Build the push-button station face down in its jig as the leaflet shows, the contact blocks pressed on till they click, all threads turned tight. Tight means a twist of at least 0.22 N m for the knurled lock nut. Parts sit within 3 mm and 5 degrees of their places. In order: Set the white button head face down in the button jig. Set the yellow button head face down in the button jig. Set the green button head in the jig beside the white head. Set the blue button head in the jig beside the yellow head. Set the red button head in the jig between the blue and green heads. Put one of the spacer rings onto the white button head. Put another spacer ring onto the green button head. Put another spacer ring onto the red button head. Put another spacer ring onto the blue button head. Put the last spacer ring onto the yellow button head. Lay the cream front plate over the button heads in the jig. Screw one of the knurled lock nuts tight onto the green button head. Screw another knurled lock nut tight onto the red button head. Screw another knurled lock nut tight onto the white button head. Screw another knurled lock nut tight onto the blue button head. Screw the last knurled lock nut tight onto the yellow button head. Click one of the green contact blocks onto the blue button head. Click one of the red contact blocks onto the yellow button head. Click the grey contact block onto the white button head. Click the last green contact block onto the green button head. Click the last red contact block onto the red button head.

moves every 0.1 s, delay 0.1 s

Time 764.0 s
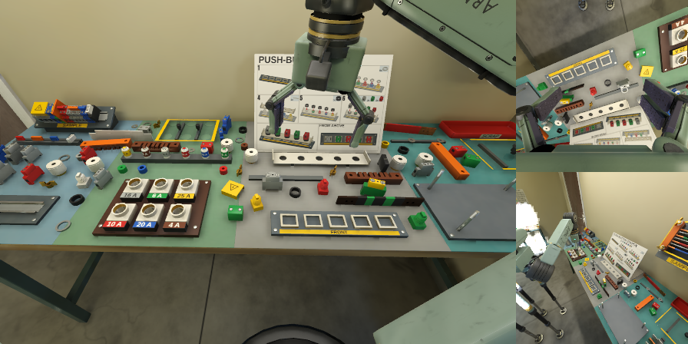C543 R525554335500600500408500538120e580529272

hold
B499503504
B498510513
B496520525
B494529536
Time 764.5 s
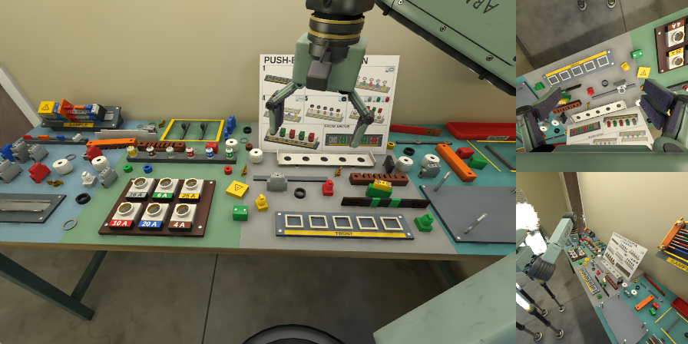C543 R525554335500600501408500538120e581529271

B492534542
B491536545
B491534543
B493528536
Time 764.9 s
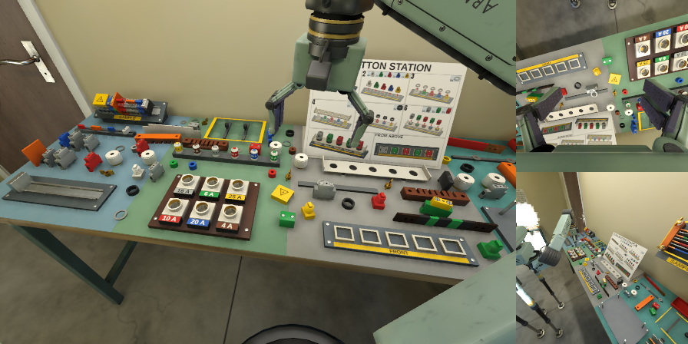C543 R525554335500600500408500538120e583529270

B496520526
B498510513
hold
hold
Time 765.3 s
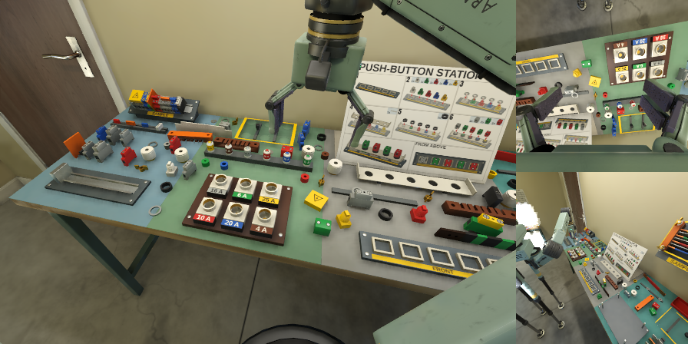C543 R525554334501600500408501538120e580528272

hold
hold
hold
hold
R496502502500505500460
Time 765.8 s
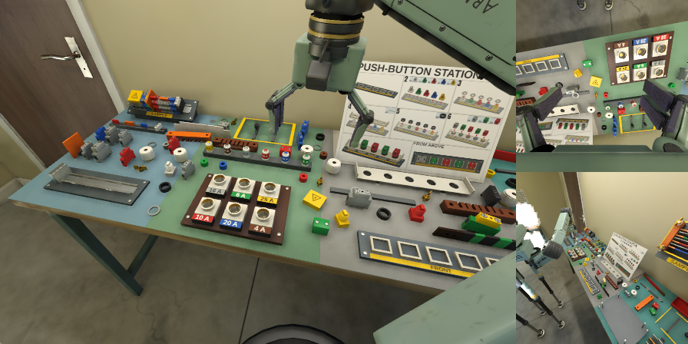C543 R525554335500600500408500538120e580529272

R490504505500513500460
R481507509500524500460e492496514
R473510513500535500460e490501526
R465514517500546500460e488506536
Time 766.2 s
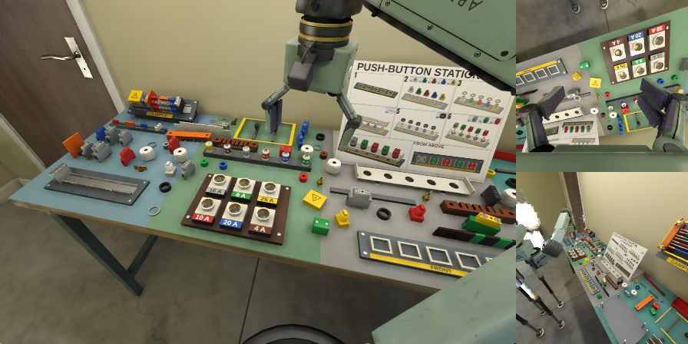C543 R521555337501600500416500554110e578527274

R460515519500553500460e484506540
R457516520500555500460e480506541
R457517521500557500460e477506540
R457517521500558500460e476508539
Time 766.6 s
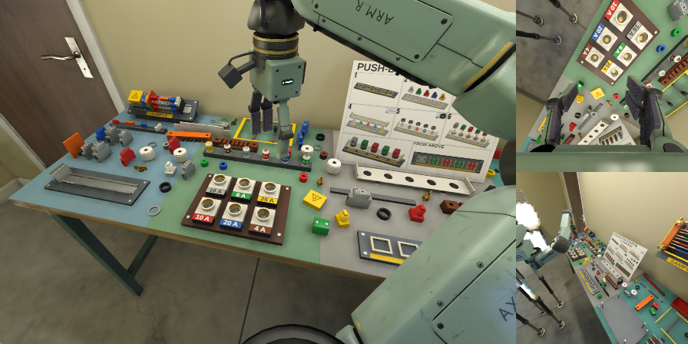C543 R505561344501600500470500595074e571529290

R457516520501557500468e475510538
R457516520501557500500e472509536
R457516521501557500500e470510534
R457516522501558501500e468510532
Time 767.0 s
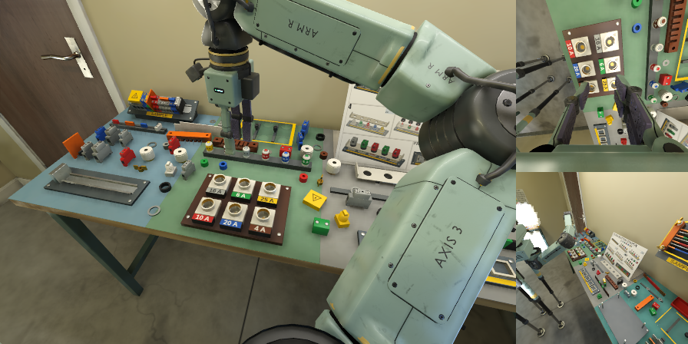C543 R488568353501600499548500588038e560532306

R456517521501558501500e466507528
R457517520500557500500e466508526
R457516521500558500500e463505523
R457516521501558500500e462509523
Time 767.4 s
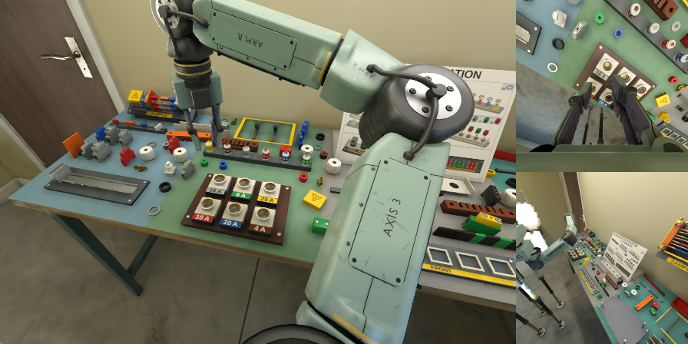C543 R470575361500600499596500526033e546535318

R458516521501557500500e461507519
R456517520501557500500e459503515
R457517521501557500500e458505514
R462514519501551500500e462510513
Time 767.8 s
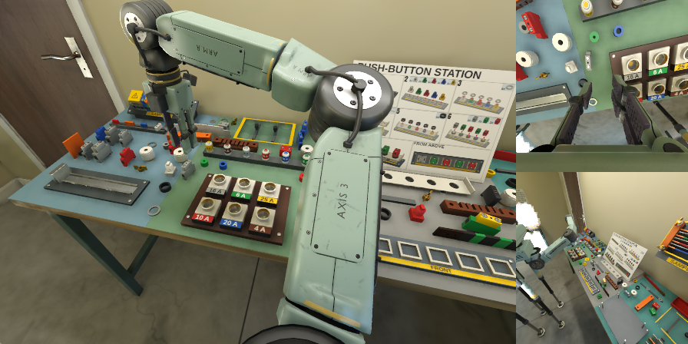C543 R452581370500600499586499448033e530537327

R468512516501544500500e466510510
R476509512501533500500e475505505
R485506508501521500500
R493503505500511501500
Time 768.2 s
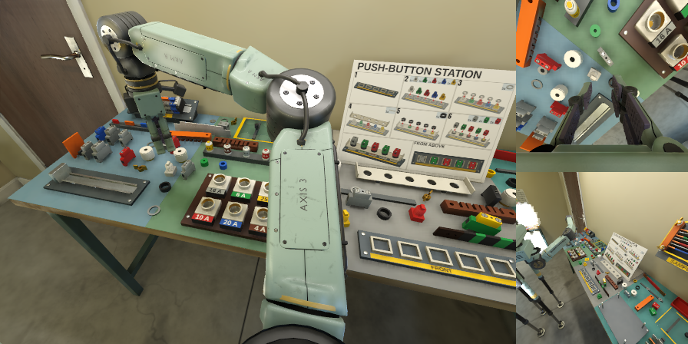C543 R439586377501600500539499408033e515541331

R497501502500505501500
R499500501
hold
R500500500500500500500
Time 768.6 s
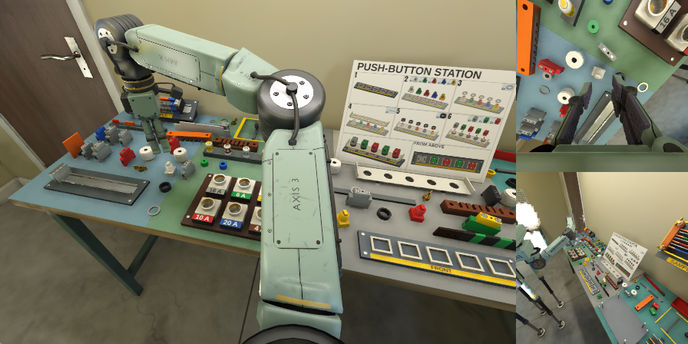C543 R437587378500600500529500404033e513541331

hold
hold
R499506502500500500497
R498514504
R498527505
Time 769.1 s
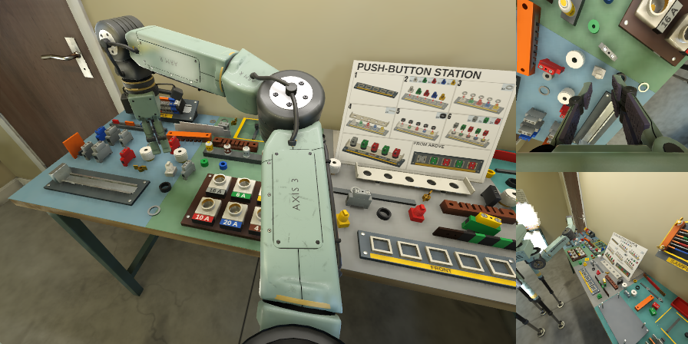C543 R436589378500600500529500404030e513541332

R498536505
R499539504
R499532502
R500524500
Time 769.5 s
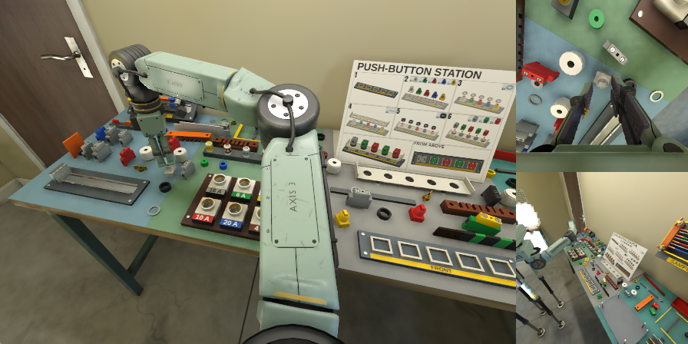C543 R436603380500600500529500404030e513547334

R500515500501500500484
R500508500
R500504500
hold
